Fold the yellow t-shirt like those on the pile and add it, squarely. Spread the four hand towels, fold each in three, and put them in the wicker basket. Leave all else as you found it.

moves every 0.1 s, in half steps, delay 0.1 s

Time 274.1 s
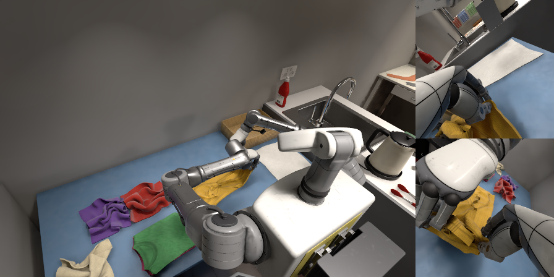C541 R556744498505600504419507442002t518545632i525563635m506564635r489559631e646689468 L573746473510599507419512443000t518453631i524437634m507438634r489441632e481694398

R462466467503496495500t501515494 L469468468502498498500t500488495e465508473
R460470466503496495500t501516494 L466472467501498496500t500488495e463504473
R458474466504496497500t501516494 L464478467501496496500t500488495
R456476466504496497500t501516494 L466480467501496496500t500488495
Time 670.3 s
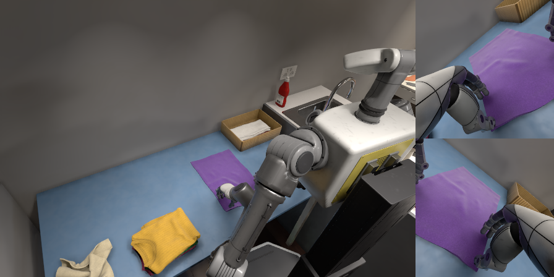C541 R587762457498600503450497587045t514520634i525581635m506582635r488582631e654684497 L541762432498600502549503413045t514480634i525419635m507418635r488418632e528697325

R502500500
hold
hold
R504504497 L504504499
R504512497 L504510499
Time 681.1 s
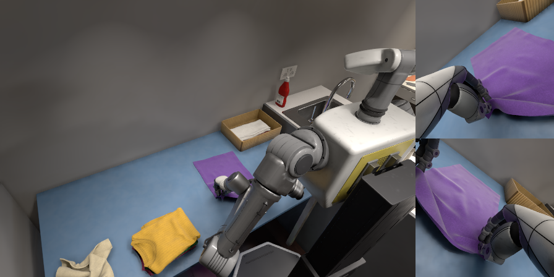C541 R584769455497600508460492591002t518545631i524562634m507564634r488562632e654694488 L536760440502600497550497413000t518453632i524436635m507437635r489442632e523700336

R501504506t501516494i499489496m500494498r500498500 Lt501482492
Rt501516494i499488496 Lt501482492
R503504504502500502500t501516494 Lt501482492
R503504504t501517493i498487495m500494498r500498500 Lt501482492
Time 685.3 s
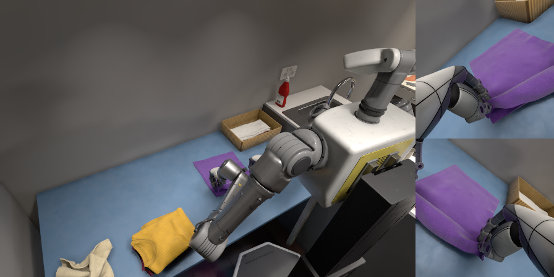C541 R579756472506599488456513589000t518546632i525560635m507561634r488556632e658678503 L531756450506599489546487412000t518453632i524436635m507438635r489442632e514700349

R485510533491502497500t502520491 L485510533491502495500t501482491
R485514533493500497500t502520491 L487512532491502495500t501482491
R487516530493500497500t502520491m499493497 L487514530493502497500t501482491
R488520526494500499500t502520491 L486518527496502499500t501481492
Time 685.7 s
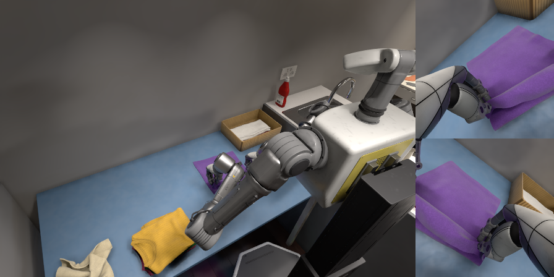C541 R576758479509598483458519589000t518546632i525560635m507561634r488556632e657675505 L527758457509598482543480412000t518453632i524436635m507438635r489442632e510700358

R492522524496500499500t502520491 L490522524496502499500t501481492
R495520517496500499500t502520491 L495520517496502499500t501481492e494498527
R497516509t502520491 L498516511t501481491m500507497r500501500e495498519
R499508504t502520491 Lt502481491
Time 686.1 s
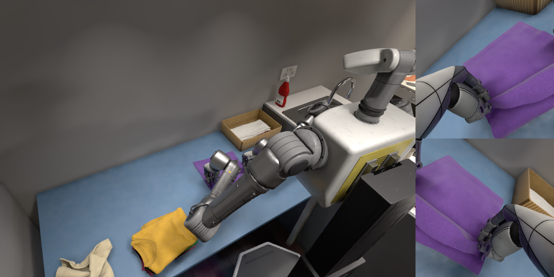C541 R573763484511597478458524588000t518546632i525560635m506560634r488556632e656675505 L525763463510597478542476412000t518453632i524436635m507438635r489442632e509701365

Rt502520491i497486494 Lt502481491
Rt502520491 Lt501481491
Rt502520491 L502498500t501481491m499507497
Rt502520491 Lt501481491
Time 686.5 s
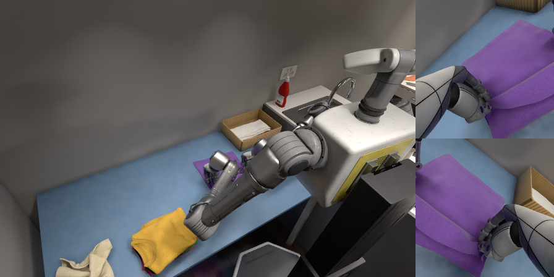C541 R573764485510597478458524588000t518546632i525560635m506560634r488556632e656676504 L524764463510597478542476412000t518453632i524436635m507438635r489443632e509701365

Rt502520491 Lt501481491
R504498497502500502500t501515494i498488496m500494498 Lt501483492
R504498497505500503500t501512495i498490496m501495498 L502496498504500501500t501484493i499514495
R504496497509500503500t500511496i498491497m501496499 L503496495509500505500t501486495i499513496m500506498r500499500
R503496495513500504500t500504498i499496498m500499499r500504500e497504496 L503496495513500506500t500495498i500508498m500503499r500497500
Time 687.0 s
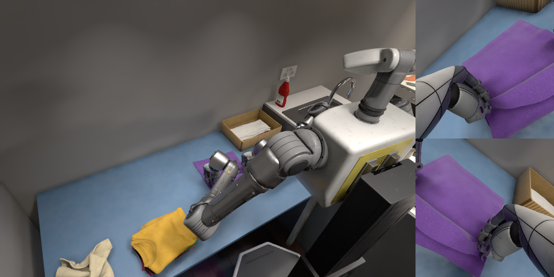C541 R573764485509597479458522588000t518546633i525560635m506560635r488556632e656676504 L524764463510597479542477412000t518454632i524436635m506438635r489443632e509701365

R505496493515500508500t499494501i500502500m500503500r500508500 L505496495515500506500t498507501i500500499m500498500r500492500
R505496493515500508500t498489501i500507500m500507500r500509499 L503496495515500508500t498512502i500496500m500495500r500490500
R505498495515500508500t498491502i500505501m500504501r500506500 L505498493515500508500t498510502i500498500m500497500r500495500
R503498495515500508500t499492502i500506501m500505501r500506500 L505498495517500507500t498509501i500495500m500495500r500495500
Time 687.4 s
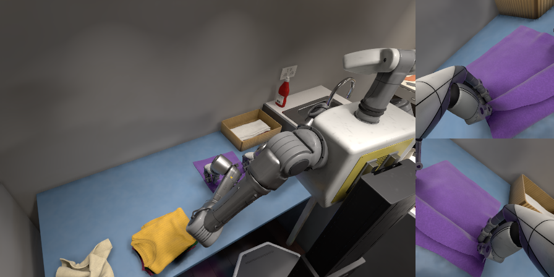C541 R573764484505599489457512590005t517541633i524562635m506563635r488562631e656678503 L524764463505599489542488410007t517459633i525437635m506436635r489436632e512702360

R503498493518500509500t499497500m500502500e496512490 L505498493518500509500t499504500i500497500
R505498493520500509500t499495500i500505500m500505500r500506500 L507498491520500509500t499505500i500494500m500494500r500494500
R507500493520500509500t500499500i500501500m500501500r500502500 L505500493522500509500t500501500i500498500m500498500r500498500
R507502491520500509500t499496500i500504500m500504500r500504500 L505502493522500511500t499504500i500496500m500496500r500496500
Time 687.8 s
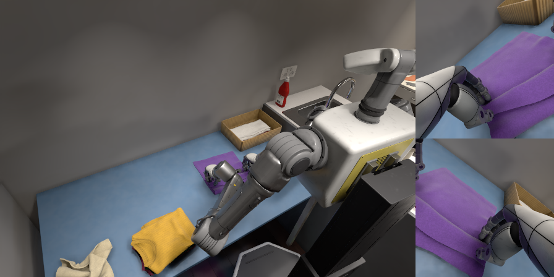C541 R573763484499600502457497590018t516533634i524568636m506568635r488569631e656681501 L525763462499600502543502410020t516468634i525431635m506431635r489431632e517703352

R505502491520500509500t500498500i500502500m500502500r500502500 L505502493520500509500
R503502493515500508500t499495500i500505500m500505500r500505500 L505502493515500508500t499506500i500494500m500494500r500494500
R502504500509500505500t499493500i500507500m500507500r500507500 L502504498509500505500t499508500i500492500m500492500r500492500
R499504506t499491500i500509500m500509500r500509500 L499504504t499507500i500492500m500493500r500492500
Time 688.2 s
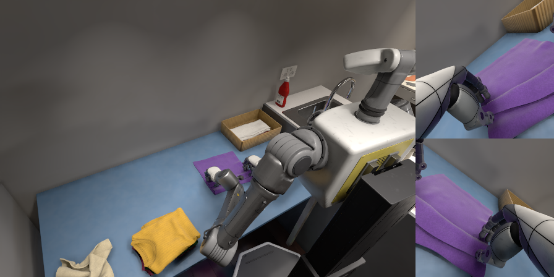C541 R574764483493599515458483589026t515530634i524572636m507572635r488573631e656685497 L525764461493599515542517411029t515472634i525427635m506427635r489426632e524705345

R496504513r500506500e492494503 L496504513t499505500r500495500e494502515
R493502521e491490507 L493502521e490502524
R488500528e493488507 L488498528e489504530
R487498532e495488507 L487498530e489504532
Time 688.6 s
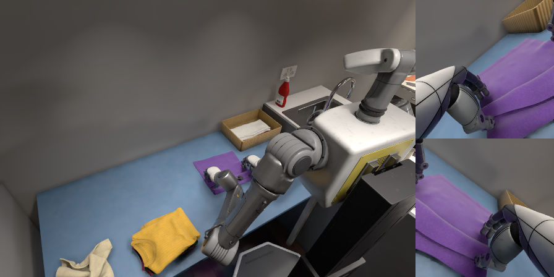C541 R572765486492598517458482589043t514521634i525580636m507581635r488581631e655684498 L524765464492598517542518411043t514479634i525419635m507420635r489419632e524706348

R489498532e493488507 L487498532e489504532
R489498530e493490507 L489496530e489504532
R489496530e493490507 L488496528e489502530
R488496528e493490505 L488498528e491502530
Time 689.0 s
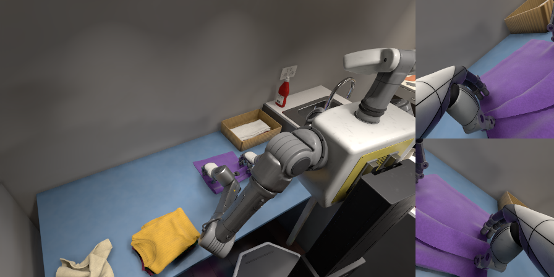C541 R569765492492598516458482589044t514521634i525581636m507581635r488581631e654682499 L521765471492598517542518411044t514479634i525419635m507420635r489419632e522707354

R490498528e495492505 L488496528e493502532
R490500528e492494503 L488498528e493502530
R490498528e492492503 L490498528e493502530
R488498526e492492503 L490498526e493500530
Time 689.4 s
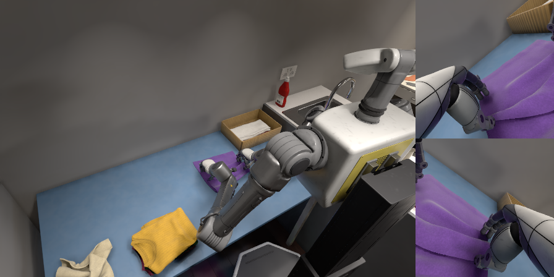C541 R566765499492598516458482589044t514521634i525581636m507581635r488581631e653680501 L517765477492598516542518411044t514479634i525419635m507420635r489419632e520707360

R488494526e493492505 L490494526m500499500e489498530
R490490526498500500500e493488507 L490490526498498500500e485496531
R492486524496500499500i500501500m500501500r500501500e494482511 L490486524496500499500t500501500
R492482524493500497500 L490482524493500497500
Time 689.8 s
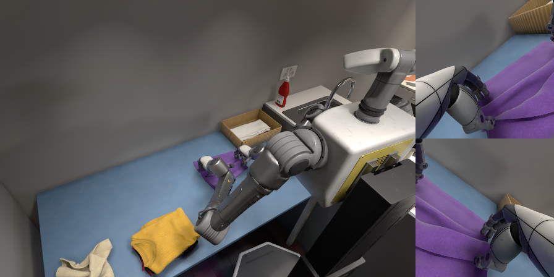C541 R563764504492598516458482589044t514521634i525581636m507581635r488581631e652678502 L515764483492598516542518411044t514479634i525419635m507419635r489419632e518707366

R490480526491500495500 L490478526491500495500
R490482526491500495500 L490480526491500495500
R490484526491500497500 L490484526491500497500
R490486526493500497500 L490486526491500497500
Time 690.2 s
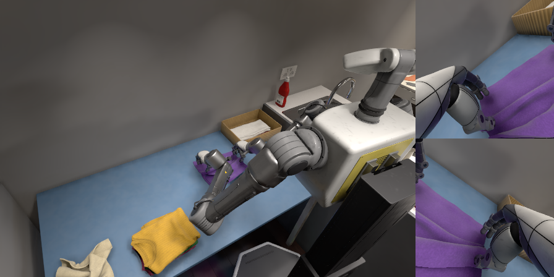C541 R561761510495599510457489590045t514521634i525582636m507582636r488582631e650673504 L512761488495599510543511410045t514480634i525419635m507419635r489419632e513704373

R490488528493500497500 L490486528493500497500
R488490528494500499500e485480508 L490488528493500497500
R490490526496500499500 L490492524
R493492519496500499500 L491494520496500499500
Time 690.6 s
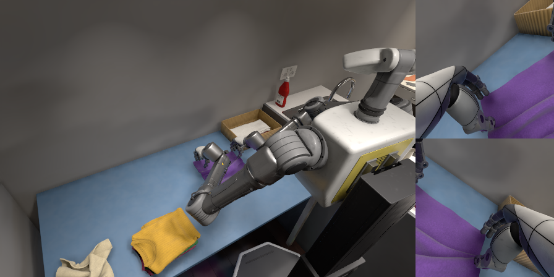C541 R558759515497600505457495590045t514521634i525582636m507582636r488582631e649670506 L510759494498600505543506410045t514480634i525419635m507419635r489419632e509702381

R496494511 L496494511
R501496504 L501494504
hold
hold
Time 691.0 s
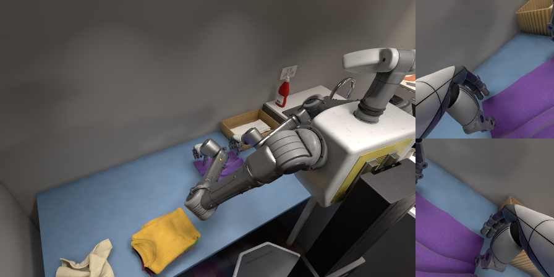C541 R557758518498600503457497590045t514521634i525582636m507582636r488582631e648668507 L508758497498600503543503410045t514480634i525419635m507419635r489419632e508701384

hold
R496502501t500503500i500498500m500499500r500498500 L500504502t500498500r500501500
R490508502502500500500t501508499i500496499m500498499r500495500 L499508504t500493499i500503500m500501500r500505500
R484514502t501503500i500496500m500497500r500497500 L497512509502500500500t500498500i500501500r500502500
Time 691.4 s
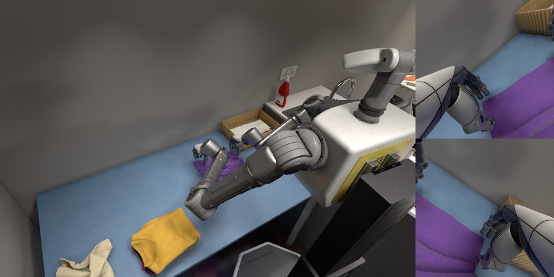C541 R556759518498600503457497590044t514521634i525581636m507582636r488582631e647668507 L508759497498600503543503410045t514480634i525419635m507419635r489419632e508701385

R482516503502500502500t501504500i500495500m500495500r500495500 L495516509502500502500t501497500i500504500m500504500r500504500
R484518502502500502500i500496500r500496500 L495520509502500502500t500497500i500504500m500505500r500504500
R488522504t501504500i500495500m500495500r500495500 L497520507i500504500r500506500
R492526501t500501500i500499500m500499500 L499522504t501496500i500504500m500504500
